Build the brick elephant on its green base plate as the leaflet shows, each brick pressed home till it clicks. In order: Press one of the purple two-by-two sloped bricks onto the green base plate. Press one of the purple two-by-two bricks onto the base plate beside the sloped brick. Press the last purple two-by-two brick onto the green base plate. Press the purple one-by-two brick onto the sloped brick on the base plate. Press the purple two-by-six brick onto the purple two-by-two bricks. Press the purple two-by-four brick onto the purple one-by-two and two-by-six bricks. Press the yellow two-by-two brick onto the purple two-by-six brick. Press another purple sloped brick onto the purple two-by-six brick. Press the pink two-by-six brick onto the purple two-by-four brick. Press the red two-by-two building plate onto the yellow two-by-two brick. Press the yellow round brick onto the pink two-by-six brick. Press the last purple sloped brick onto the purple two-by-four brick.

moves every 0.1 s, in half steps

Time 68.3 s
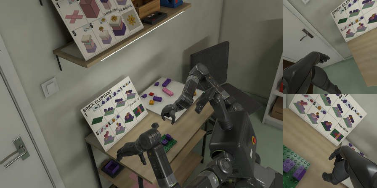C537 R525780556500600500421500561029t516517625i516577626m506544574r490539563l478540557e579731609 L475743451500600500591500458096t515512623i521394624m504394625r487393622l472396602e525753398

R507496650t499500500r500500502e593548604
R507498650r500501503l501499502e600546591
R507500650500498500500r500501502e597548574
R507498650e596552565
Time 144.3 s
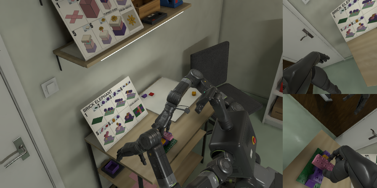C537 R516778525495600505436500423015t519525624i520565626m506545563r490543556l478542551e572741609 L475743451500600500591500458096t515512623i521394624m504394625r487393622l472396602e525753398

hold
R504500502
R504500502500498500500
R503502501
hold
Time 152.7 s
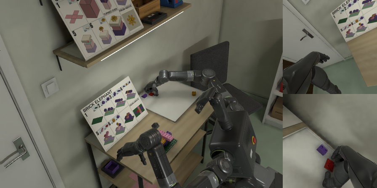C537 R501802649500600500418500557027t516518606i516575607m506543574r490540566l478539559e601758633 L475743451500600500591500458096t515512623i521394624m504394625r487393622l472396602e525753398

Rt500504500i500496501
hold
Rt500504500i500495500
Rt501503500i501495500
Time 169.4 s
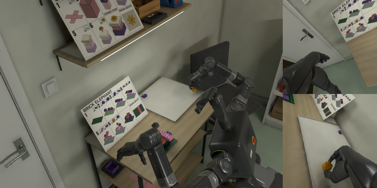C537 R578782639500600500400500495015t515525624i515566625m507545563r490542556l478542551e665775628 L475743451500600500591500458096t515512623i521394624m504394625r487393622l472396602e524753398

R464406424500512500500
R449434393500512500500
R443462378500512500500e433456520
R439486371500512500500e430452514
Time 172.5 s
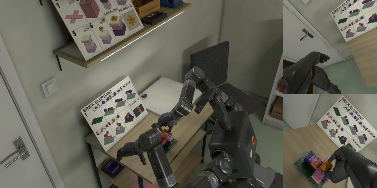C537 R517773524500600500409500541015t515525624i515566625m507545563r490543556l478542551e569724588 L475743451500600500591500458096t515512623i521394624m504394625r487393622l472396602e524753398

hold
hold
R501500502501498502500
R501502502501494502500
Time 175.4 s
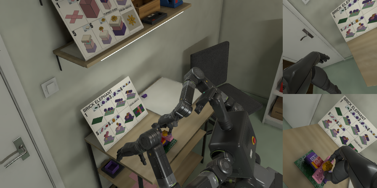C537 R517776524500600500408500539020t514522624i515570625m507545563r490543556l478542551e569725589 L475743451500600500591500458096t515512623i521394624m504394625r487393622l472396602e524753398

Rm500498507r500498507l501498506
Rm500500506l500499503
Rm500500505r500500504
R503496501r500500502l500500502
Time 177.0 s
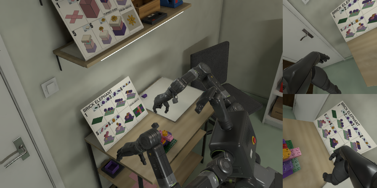C537 R514765558501600506401500510028t515517624i515577625m507543574r490541566l479540559e587735617 L475743451500600500591500458096t515512623i521394624m504394625r487393622l472396602e525753398

R481498649507464501500
R480498647508464502500
R475500647510464501500
R471498647510464501500
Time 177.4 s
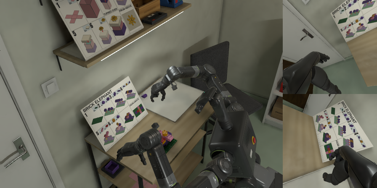C537 R510765587498599511401500487028t515517624i515577625m507543574r490541566l479540559e597746628 L475743451500600500591500458096t515512623i521394624m504394625r487393622l472396602e525753398

R464498644508462502500e506534515
R456498642507462505500e490522503
R450502634507464505500
R442506625509466504500
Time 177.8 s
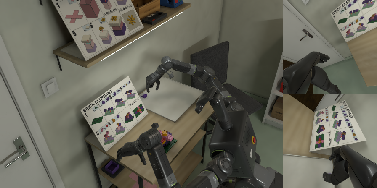C537 R502765618493599515408500460028t515517624i515577625m507543574r490541566l479540559e596751629 L475743451500600500591500458096t515512623i521394624m504394625r487393622l472396602e525753398

R440518610509468504500
R442538593507472505500
R447554576507472505500
R460570555507472505500
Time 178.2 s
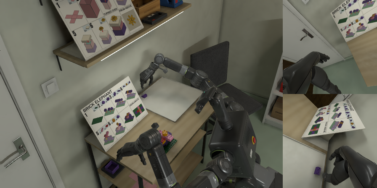C537 R491772638488598517418500443028t515517624i515577625m507543574r490541566l479540559e582753622 L475743451500600500591500458096t515512623i521394624m504394625r487393622l472396602e525753398

R473580534507472505500
R489580518505474504500
R498566508505478504500
R502540503504486502500
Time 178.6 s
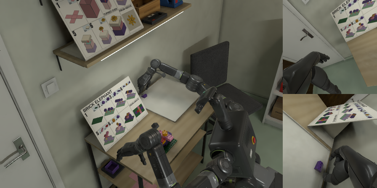C537 R487785643483597517428500431028t515517624i515577625m507543574r490541566l479540559e575760619 L475743451500600500591500458096t515512623i521394624m504394625r487393622l472396602e525753398

R502516499
hold
R503498498
hold
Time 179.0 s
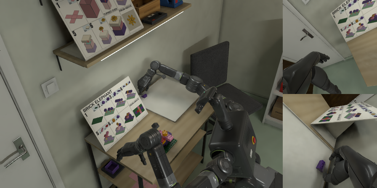C537 R487789643482597518431500428028t515517624i515577625m507543574r490541566l479540559e575761619 L475743451500600500591500458096t515512623i521394624m504394625r487393622l472396602e525753398

hold
hold
R505498497
hold
hold
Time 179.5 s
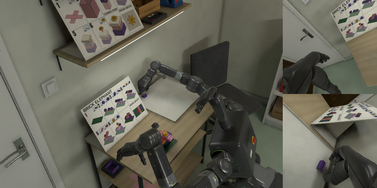C537 R487789643482597518431500428028t515517624i515577625m507543574r490541566l479540559e576761620 L475743451500600500591500458096t515512623i521394624m504394625r487393622l472396602e525753398

hold
R505512497t500501500i500498500
R508526493t500505500i500495500e515516514
R507532496
R506524499t500504500i500495500
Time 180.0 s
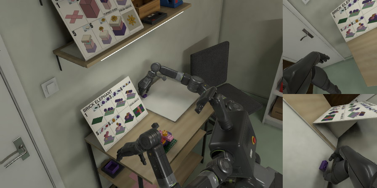C537 R487792642482597518431501428024t515519624i515574625m507543574r490541566l479540559e579763622 L475743451500600500591500458096t515512623i521394624m504394625r487393622l472396602e525753398

R503512498t500503500i500495500
R503504498t500503500i500495500
Rt500503500i500495500
Rt500504500i500495500
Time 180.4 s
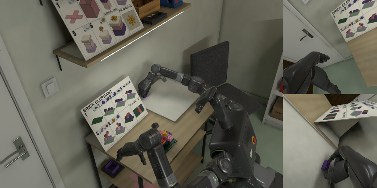C537 R487795642482597518431500428017t515523624i515568626m507543574r490541566l479540559e579765623 L475743451500600500591500458096t515512623i521394624m504394625r487393622l472396602e525753398

R503498501t500499500i500499500
Rt501508498i502490497m500500499r500500498l500500499
Rt501518495i503482494m500500497r500500497l500500497
Rt502525493i504477492
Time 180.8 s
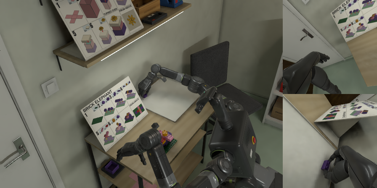C537 R487795642482597518431500428015t515524624i516566625m507543572r490541564l479540557e579765623 L475743451500600500591500458096t515512623i521394624m504394625r487393622l472396602e525753398

Rt502524493m500500497r500500497l501500498
R503484498i503477492m500500497r500500497l501501498
R503460498500504500500t503523493m500500497l501501498
R504428495501512502500m500500497r500500497l500500498
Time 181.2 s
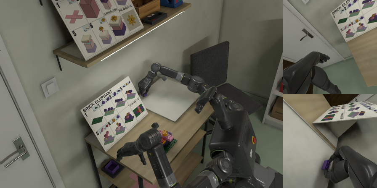C537 R487791642482597518430500429015t515525624i515566625m507543568r490541561l479541555e579763622 L475743451500600500591500458096t515512623i521394624m504394625r487393622l472396602e525753398

R507402492501522502500m500500497l500500498
R518388476500530500500
R533384453500536500500m500500497r500501497l500501498e542446518
R549400429500538500500e562456529
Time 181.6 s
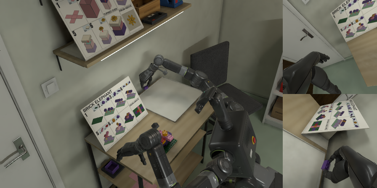C537 R491770636486596522417500445015t515525624i515566625m507543565r490541558l479541552e583754624 L475743451500600500591500458096t515512623i521394624m504394625r487393622l472396602e525753398

R561430408498536501500e572470533
R566464398498536501500m500501498r499501498l500501499e562480529
R568484385498538501500e554482522
R571492375499542498500e542474509
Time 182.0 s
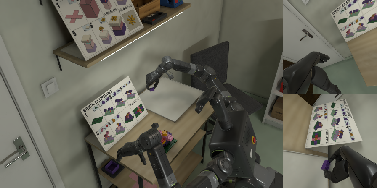C537 R503763616491596525406500467015t515525624i515566625m507544563r490542556l478542551e597749629 L475743451500600500591500458096t515512623i521394624m504394625r487393622l472396602e525753398

R570498364499544498500
R565498362499546498500
R557498357497546499500
R550498357497546499500e457436448
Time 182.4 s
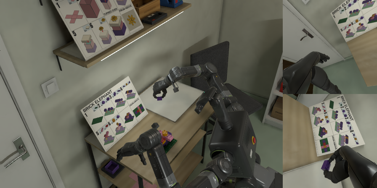C537 R513763592498596526400500493015t515525624i515566625m507544563r490542556l478542551e598742627 L475743451500600500591500458096t515512623i521394624m504394625r487393622l472396602e525753398

R544498354497546499500
R537498355500546500500
R531498352500546500500
R524498355500544500500e424436378
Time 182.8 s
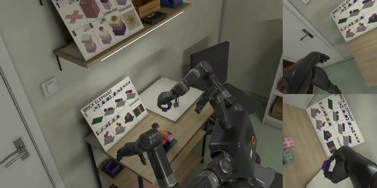C537 R520763564506596526403499523015t515525624i515566625m507544563r490542556l478542551e585728611 L475743451500600500591500458096t515512623i521394624m504394625r487393622l472396602e525753398

R519500363497542499500e431446369
R514502375497542499500e441458372
R512506392498540501500
R510510412500536500500
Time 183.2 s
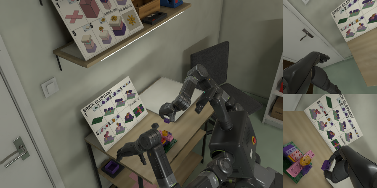C537 R522764537513597523414499551015t515525624i515566625m507544563r490542556l478542551e573719587 L475743451500600500591500458096t515512623i521394624m504394625r487393622l472396602e525753398

R506520441500530500500
R503524469499524498500
R502518487
R502506496498506501500
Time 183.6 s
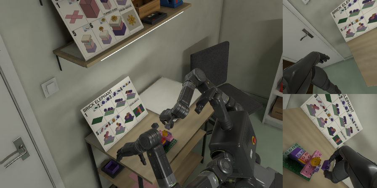C537 R522768530517596520422500562015t515525624i515566625m507544563r490542556l478542551e568719577 L475743451500600500591500458096t515512623i521394624m504394625r487393622l472396602e525753398

hold
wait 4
R501498502
hold
hold
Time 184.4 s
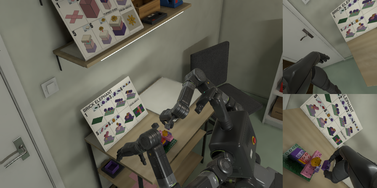C537 R522768530516597520422500563015t515525624i515566625m507544563r490542556l478542551e568719577 L475743451500600500591500458096t515512623i521394624m504394625r487393622l472396602e525753398

hold
R503506501500496500500
R502518499500494500500
R499540498
R499556498
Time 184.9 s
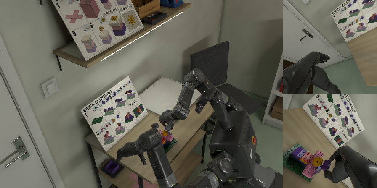C537 R522771530516597520421500561015t515525624i515566625m507544563r490542556l478542551e567721577 L475743451500600500591500458096t515512623i521394624m504394625r487393622l472396602e525753398

R501548497e486516496
R501524497
R502506499
hold
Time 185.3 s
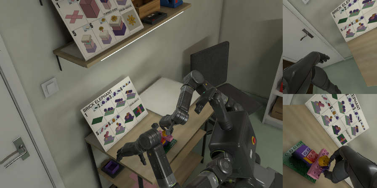C537 R521779529516597520421500561015t515525624i515566625m507544563r490542556l478542551e565723577 L475743451500600500591500458096t515512623i521394624m504394625r487393622l472396602e524753398

R503504501
R503506501
R503514501
R503520501
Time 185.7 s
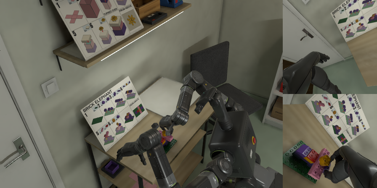C537 R521780529515597520421500561015t515525624i515565625m507544563r490542556l478542551e565723577 L475743451500600500591500458096t515512623i521394624m504394625r487393622l472396602e524753398

R503522501
hold
hold
hold
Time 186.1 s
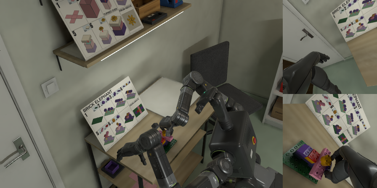C537 R521781529515597520421500561015t514525624i515565625m507544563r490542556l478542551e564724577 L475743451500600500591500458096t515512623i521394624m504394625r487393622l472396602e524753398

R503506501
R503500501
hold
R504500502
hold
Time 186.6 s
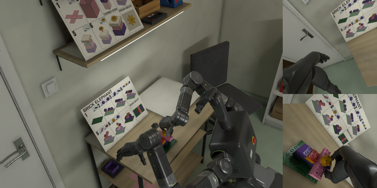C537 R521781529516597520421500561015t515525624i515565625m507544563r490542556l478542551e564724577 L475743451500600500591500458096t515512623i521394624m504394625r487393622l472396602e524753398

hold
R503498501
R503496501
R503492501
R503490501
hold
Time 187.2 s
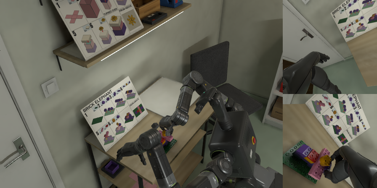C537 R521780529516597520421500561015t515525624i515565625m507544563r490542556l478542551e564724577 L475743451500600500591500458096t515512623i521394624m504394625r487393622l472396602e524753398

hold
hold
R505484504
R506470506
R506454506
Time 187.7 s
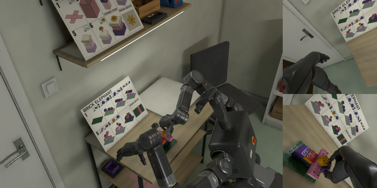C537 R521778530516597520421500561015t515525624i515565625m507544563r490542556l478542551e565723578 L475743451500600500591500458096t515512623i521394624m504394625r487393622l472396602e524753398

R504450502
R503460501
R503476501
hold
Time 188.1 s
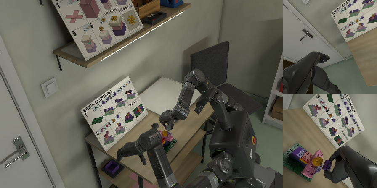C537 R522770530516597520421500561015t515525624i515565625m507544563r490542556l478542551e567720577 L475743451500600500591500458096t515512623i521394624m504394625r487393622l472396602e524753398

hold
hold
R501506502500496500500
R501520502
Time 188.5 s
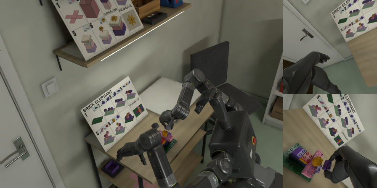C537 R522770530516597520420500560015t515525624i515565625m507544563r490542556l478542551e567720577 L475743451500600500591500458096t515512623i521394624m504394625r487393622l472396602e524753398

R501542502500496500500e490512503
R500558500
R499548498
R500526496
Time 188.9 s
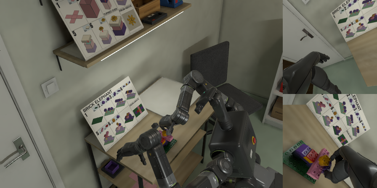C537 R521780530515597521419500559015t515525624i515565625m507544563r490542556l478542551e565723578 L475743451500600500591500458096t515512623i521394624m504394625r487393622l472396602e525753398

hold
R503502501
R503502501
R501506502
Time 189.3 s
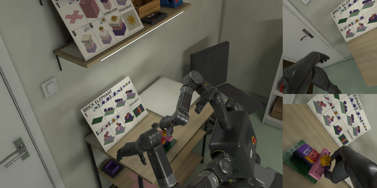C537 R521781530515597521419500559015t515525624i515565625m507544563r490542556l478542551e564724578 L475743451500600500591500458096t515512623i521394624m504394625r487393622l472396602e525753398

R501512502
R503518501
R503518501
R501516502
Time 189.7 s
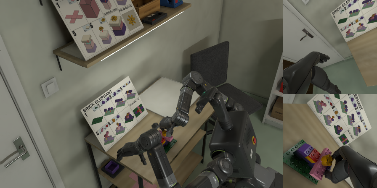C537 R521782530515597521419500559015t515525624i515565625m507544563r490542556l478542551e564725578 L475743451500600500591500458096t515512623i521394624m504394625r487393622l472396602e525753398

hold
R503512501
R503506501
R503500501
hold
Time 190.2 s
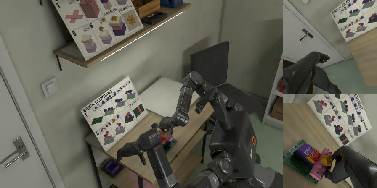C537 R521782530515597521419500559015t515525624i515565625m507544563r490542556l478542551e564725578 L475743451500600500591500458096t515512623i521394624m504394625r487393622l472396602e524753398

R503500501
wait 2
R503500501t502518495i503483495r500501500
R503498501t501506499i501494499
Rt500499500i500501500r500499500
Rt500499500i500501500r500499500
R503496501t500498500i500501500
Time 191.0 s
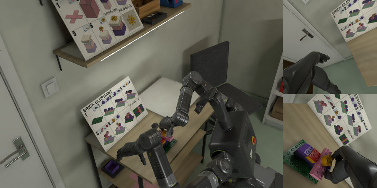C537 R521782530515597521419500559018t515523624i515568625m507544563r490542556l478542551e564725578 L475743451500600500591500458096t515512623i521394624m504394625r487393622l472396602e525753398

R503490501t500498500i500502500
R503474501t500495500i500506500m500500502r500500501l500499501
R504454502500498500500t500490500i500512500m500499506r500499502l500500503
R505430504497486502500t500486500i500516500m500499508r500499506l500499504
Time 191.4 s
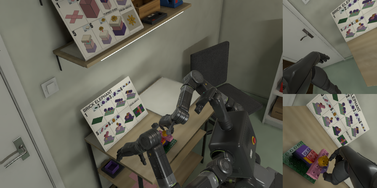C537 R521778530515597521419500558026t515518624i515574625m507544565r490541557l478541552e565723578 L475743451500600500591500458096t515512623i521394624m504394625r487393622l472396602e525753398

R510414513493472504500t500484500i500517500m500499507r500499504l501497504e537474537
R524412542488458507500t500490500m499500505l501498505e554482584
R540422574485448506500m499500503r500500502l501499503e569502626
R553448601482440505500m500501502r500500502e580536662
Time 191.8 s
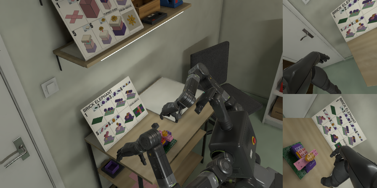C537 R526761538506599516405500532049t515503624i515591625m506543573r490540562l479539558e575720592 L475743451500600500591500458096t515512623i521394624m504394625r487393622l472396602e524753398

R557474613481438504500r500500502l500500502e590568667
R554492607483438503500m500500501r500500502
R547496595482438501500r500500502
R540496579483442498500r500500502
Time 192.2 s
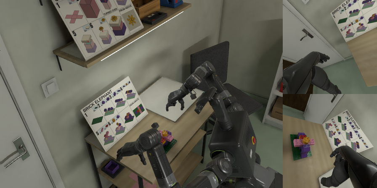C537 R536759557499600505400500491049t515503624i515591625m506543574r490540565l478539560e594735621 L475743451500600500591500458096t515512623i521394624m504394625r487393622l472396602e524753398

R534498564486452496500
R522498538492470498500
R510498517
hold
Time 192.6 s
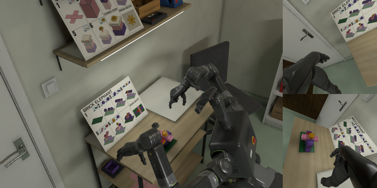C537 R539759564499600500404499473049t515503624i515591625m506543574r490540566l478539560e602745630 L475743451500600500591500458096t515512623i521394624m504394625r487393622l472396602e525753398

hold
hold
hold
hold
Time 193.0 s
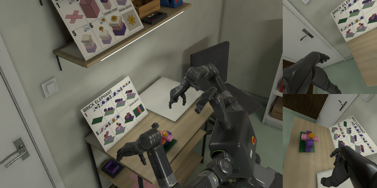C537 R539759564500600500404500473049t515503624i515591625m506543574r490540566l478539560e602745630 L475743451500600500591500458096t515512623i521394624m504394625r487393622l472396602e524753398

hold
hold
hold
hold
